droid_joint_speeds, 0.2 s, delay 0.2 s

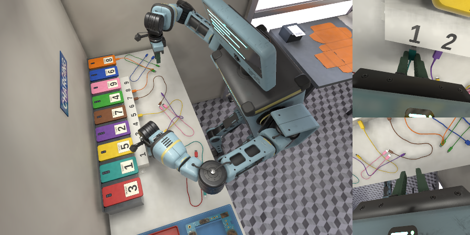R joints 133 66 -80 114 107 -109 53, 418 -333 1096, 1 1 -100, -1 -100 -1, 23. L joints 115 19 -95 81 88 -84 61, 559 79 891, 1 1 -100, -2 -100 -1, 15. Torso joints 408. Base. Camera 566 494 1857, -15 -51 -85, -96 29 0

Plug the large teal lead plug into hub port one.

[0.00, -0.02, 0.00, -0.01, 0.00, 0.00, 0.00, 0.79, -0.01, -0.08, 0.00, -0.22, -0.06, 0.03, -0.13, 1.00, 0.000, 0.000, 0.000, 0.00]
